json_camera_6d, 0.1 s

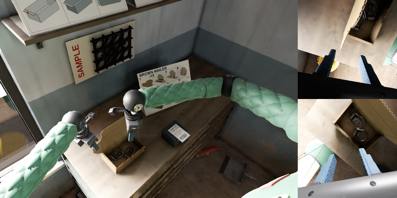R -88 161 907, -14 74 66, -20 -67 71, 51. L -270 218 924, 11 61 78, 80 41 -44, 50. Base. Camera 1026, 7 -72 -69
{"right": {"position": [-0.088, 0.161, 0.907], "rotation": [-0.969, 0.030, -0.247, -0.202, -0.673, 0.712], "gripper": 0.051}, "left": {"position": [-0.270, 0.218, 0.924], "rotation": [0.585, -0.676, 0.447, 0.803, 0.407, -0.435], "gripper": 0.050}, "base": [0.000, 0.000, 0.000]}

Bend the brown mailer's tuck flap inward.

{"right": {"position": [-0.101, 0.127, 0.941], "rotation": [-0.904, 0.212, -0.371, -0.416, -0.634, 0.652], "gripper": 0.051}, "left": {"position": [-0.269, 0.211, 0.932], "rotation": [0.627, -0.650, 0.429, 0.771, 0.439, -0.462], "gripper": 0.050}, "base": [0.000, 0.000, 0.000]}
